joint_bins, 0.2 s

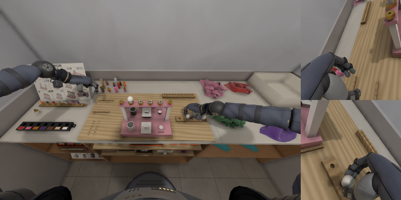R joints 84 63 -117 106 54 -26 35, 513 -265 866, 0 0 -100, 86 50 0, 23, tips 15 28 124, 24 66 125, 6 66 125, -10 40 62, -21 40 57. L joints 105 68 -113 88 120 -51 -42, 564 357 1034, 1 0 -100, -64 77 0, 35, tips 16 -22 124, 23 -72 125, 6 -72 125, -10 -40 66, -21 -39 59. Torso joints 745. Base. Head 0 48. Camera 130 0 1455, 67 0 -74, 0 -100 0

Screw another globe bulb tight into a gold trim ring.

159 128 113 131 195 130 55 22 128 128 128 128 128 128 128 128 128 128 128 127 128 128 128 128 128 128 127 128 128 128 93 128 128 128 128 128 128 128 128 128 128 128 128 128 128 128 128 128 128 128 128 128
